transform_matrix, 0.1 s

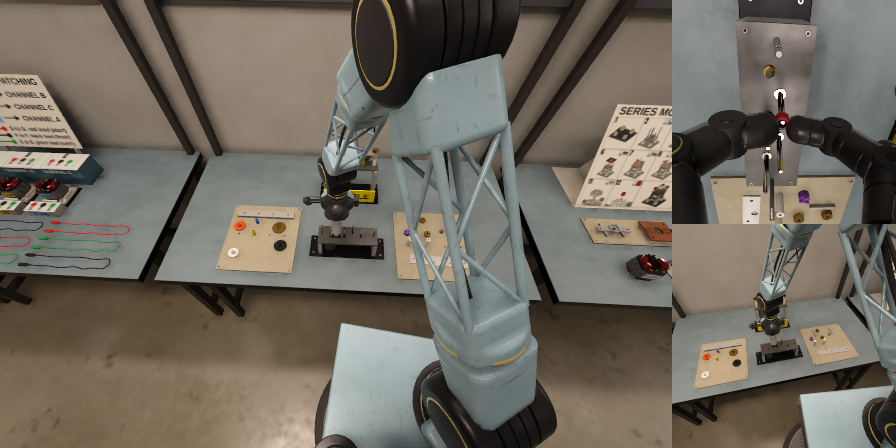R 543 304 1007, 6 0 -100, 99 12 6, 5, tips 0 -16 158, 30 96 176, 0 12 160, -30 95 176. Base. Camera 10 215 1791, 56 10 -82, 17 -99 0
matrix: -0.121 0.991 0.062 0.543 0.993 0.121 0.002 0.304 -0.005 0.062 -0.998 1.007; gripper: 0.005; thumb: 0.000 -0.016 0.158; index: 0.030 0.096 0.176; middle: 0.000 0.012 0.160; ring: -0.030 0.095 0.176
base: 0.000 0.000 0.000

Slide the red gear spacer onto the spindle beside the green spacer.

matrix: -0.121 0.991 0.063 0.544 0.993 0.121 0.003 0.304 -0.005 0.063 -0.998 0.986; gripper: 0.000; thumb: 0.000 -0.011 0.155; index: 0.030 0.095 0.176; middle: 0.000 0.004 0.156
